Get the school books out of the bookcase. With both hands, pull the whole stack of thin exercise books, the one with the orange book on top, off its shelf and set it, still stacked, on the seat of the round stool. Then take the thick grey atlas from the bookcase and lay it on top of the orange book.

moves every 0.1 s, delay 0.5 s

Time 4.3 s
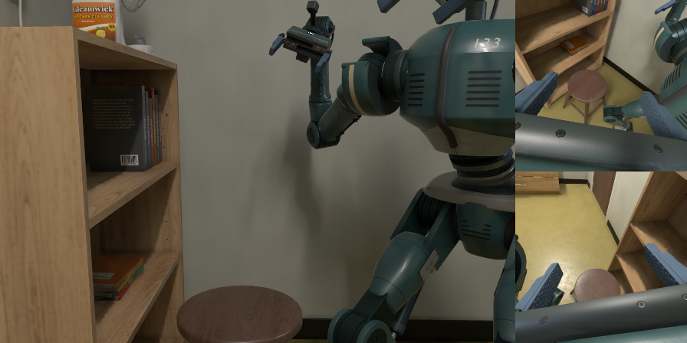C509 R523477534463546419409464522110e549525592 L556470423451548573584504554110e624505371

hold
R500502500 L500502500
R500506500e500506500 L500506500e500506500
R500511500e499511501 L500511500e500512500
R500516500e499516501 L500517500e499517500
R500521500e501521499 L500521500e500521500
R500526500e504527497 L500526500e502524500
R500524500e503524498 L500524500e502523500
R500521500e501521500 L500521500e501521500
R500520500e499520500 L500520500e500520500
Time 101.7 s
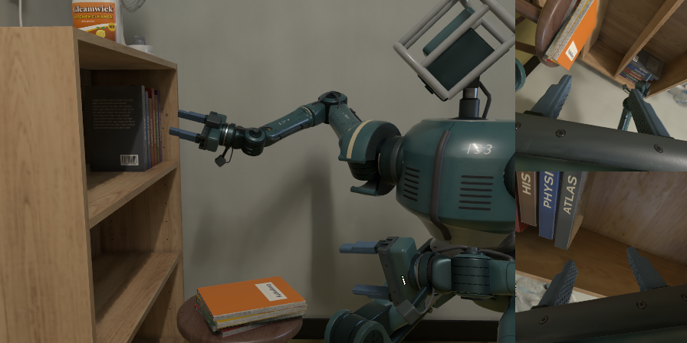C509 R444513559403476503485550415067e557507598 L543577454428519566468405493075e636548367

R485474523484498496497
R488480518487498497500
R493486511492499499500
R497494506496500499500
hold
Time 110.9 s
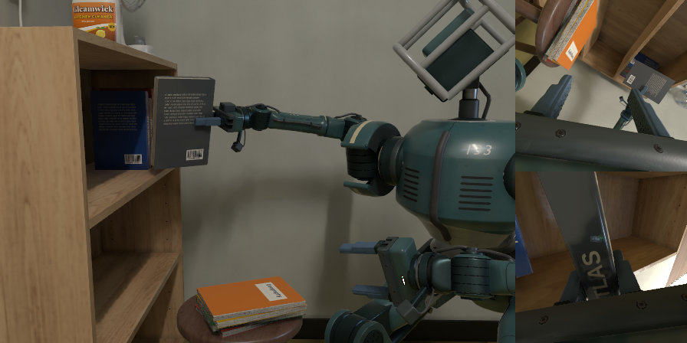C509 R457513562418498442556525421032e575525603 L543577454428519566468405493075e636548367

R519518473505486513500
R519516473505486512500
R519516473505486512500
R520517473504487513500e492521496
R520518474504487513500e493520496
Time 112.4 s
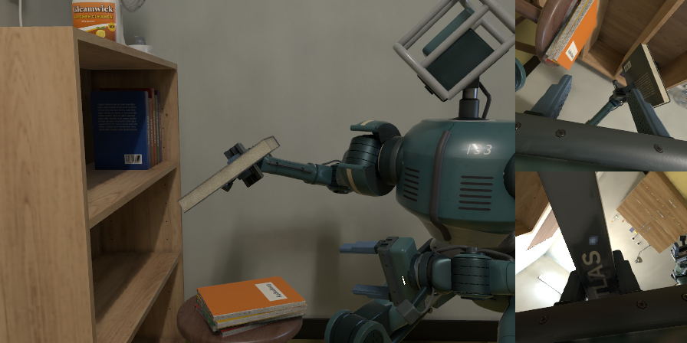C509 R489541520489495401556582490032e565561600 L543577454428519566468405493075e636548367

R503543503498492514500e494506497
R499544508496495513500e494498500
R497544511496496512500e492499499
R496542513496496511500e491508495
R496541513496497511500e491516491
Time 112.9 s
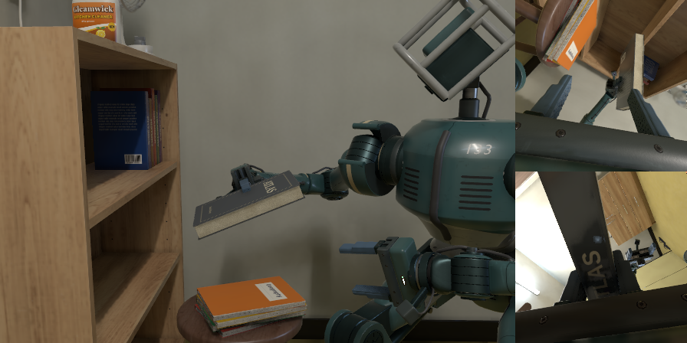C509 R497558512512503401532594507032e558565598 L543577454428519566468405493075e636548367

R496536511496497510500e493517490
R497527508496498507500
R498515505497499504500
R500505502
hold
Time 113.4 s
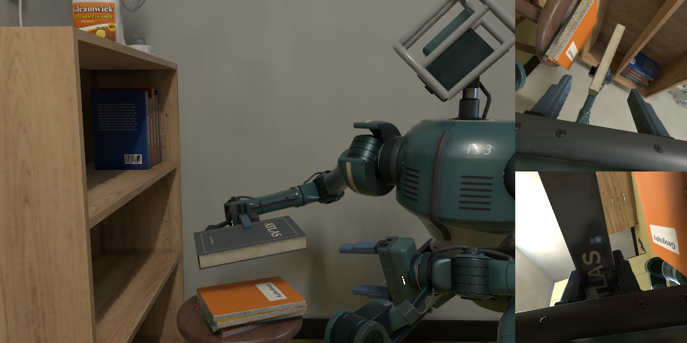C509 R495582517521502402509600504032e554568596 L543577454428519566468405493075e636548367

hold
R500498500498500500500
hold
R500498500498500499500
hold
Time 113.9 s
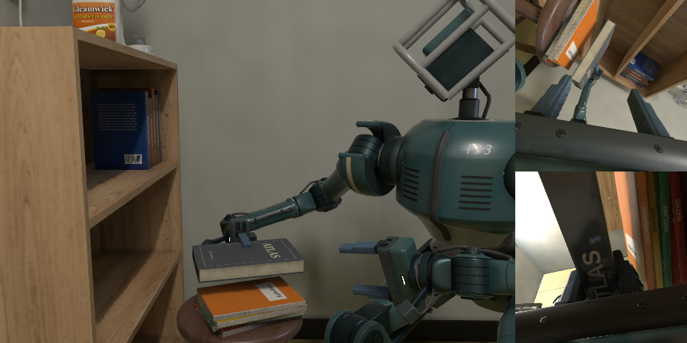C509 R494593520523501403499600501032e551573593 L543577454428519566468405493075e636548367

hold
R500498500498500500500
hold
R500503499
R499507498
R498512497
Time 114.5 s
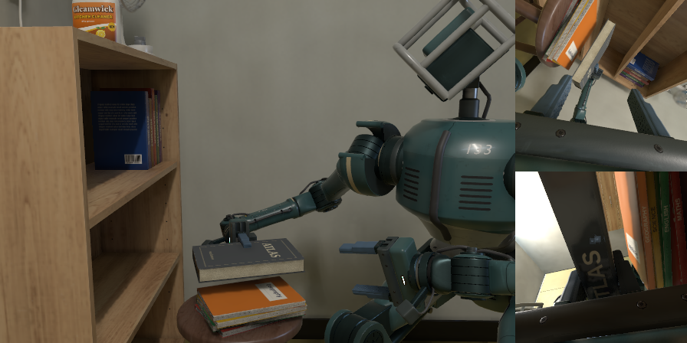C509 R494593521523500403500600500032e551573593 L543577454428519566468405493075e636548367

R498514497
R498515498e498512492
R499512498e501516489
R500510499e503516489
R500508500500500500530e503513491
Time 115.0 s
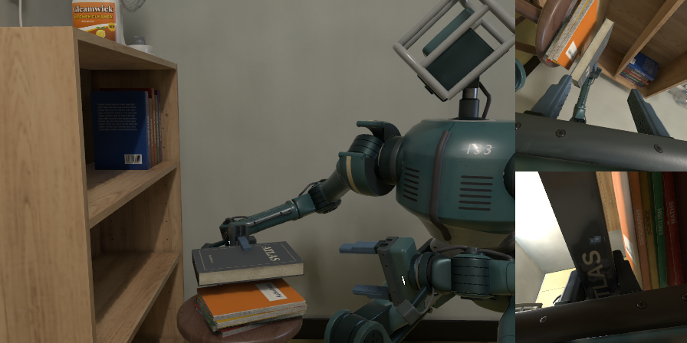C509 R493595520523500403500600500032e551574592 L543577454428519566468405493075e636548367

R500505500
hold
R501501500
hold
hold
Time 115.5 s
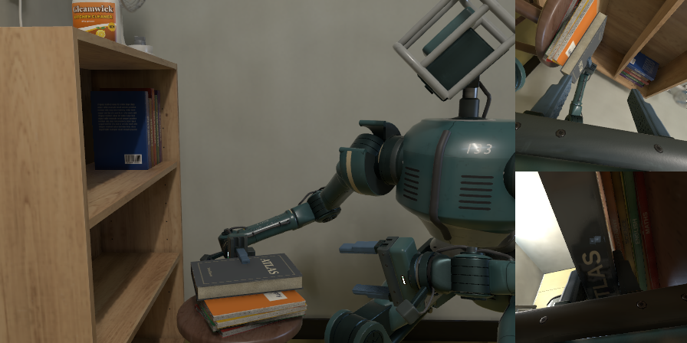C509 R493603519524500403500600500033e550580588 L543577454428519566468405493075e636548367

R500501501
R498501507
R496500515
R494500524
R494500529
R493497530
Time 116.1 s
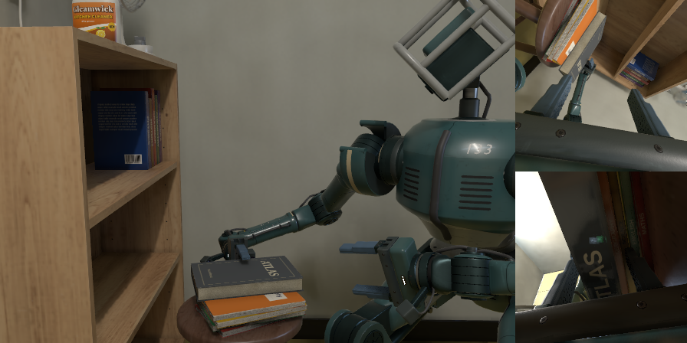C509 R493604519523500403500600500062e550582587 L543577454428519566468405493075e636548367

R493492526
R493483515e497494503
R495476502
R500481489
R504491481
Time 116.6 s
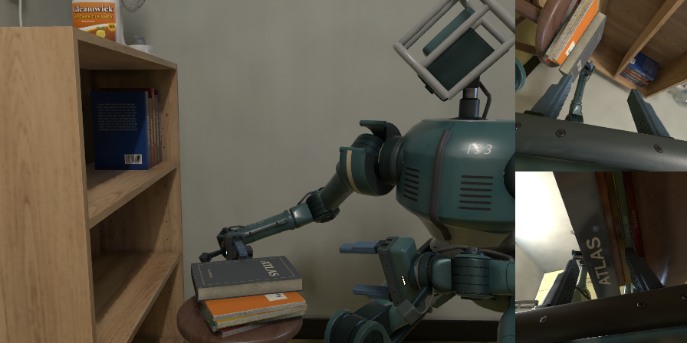C509 R490604528523500403500600500062e548580588 L543577454428519566468405493075e636548367

R505498477
R505500476
R506500476
R506500477
R505500479
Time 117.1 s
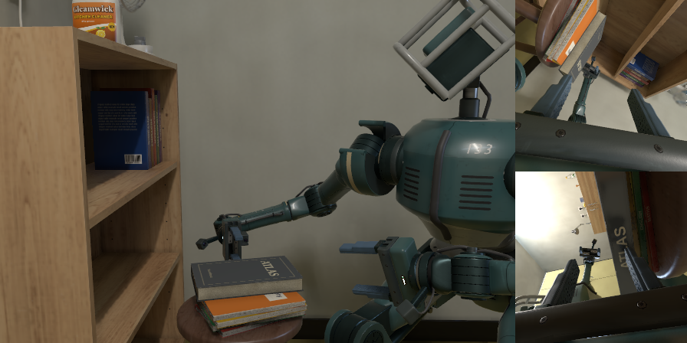C509 R488596534524500403500600500062e547576590 L543577454428519566468405493075e636548367

R503500484
R501498497
R498494511e501499501
R494487523e500495504
R493480528
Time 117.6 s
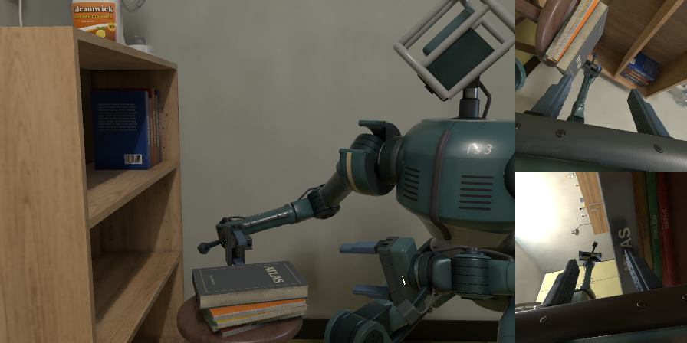C509 R491595521524500403500600500062e550578589 L543577454428519566468405493075e636548367

R493468526
R494459521
R496455516e500486507
R497456513e500489505
R497466510
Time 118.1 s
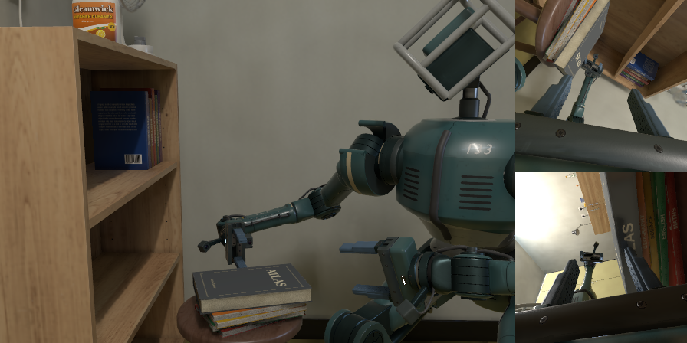C509 R490592522523500403500600500062e550577590 L543577454428519566468405493075e636548367

R498479506
R499490503
hold
hold
hold
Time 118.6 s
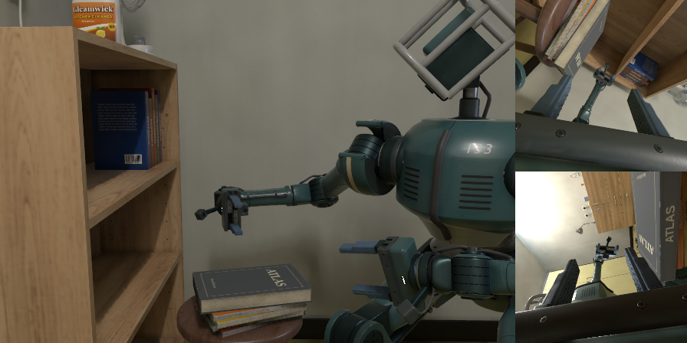C509 R488572533524500403500600500062e550569594 L543577454428519566468405493075e636548367

hold
hold
hold
hold
hold
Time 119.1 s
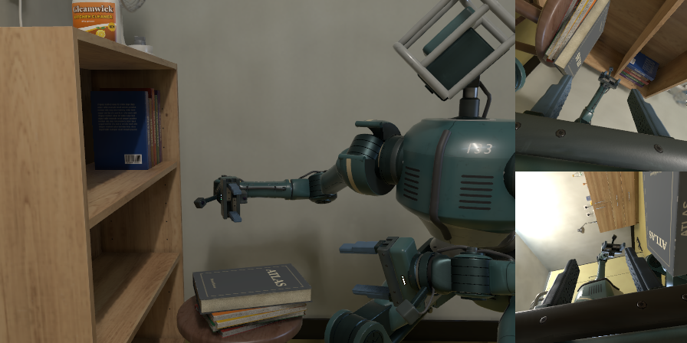C509 R488566535524500403500600500062e549567595 L543577454428519566468405493075e636548367

hold
hold
hold
hold
hold
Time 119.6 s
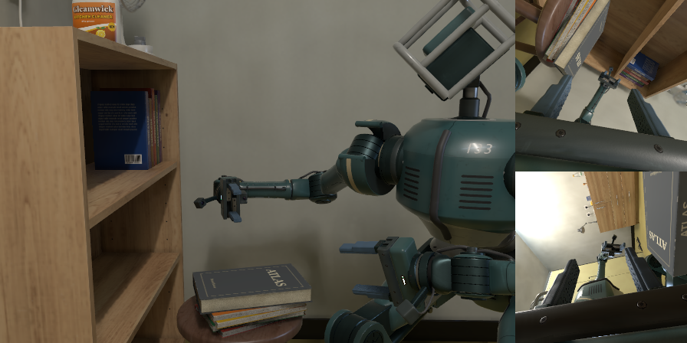C509 R487566535524500403500600500062e549567595 L543577454428519566468405493075e636548367

done
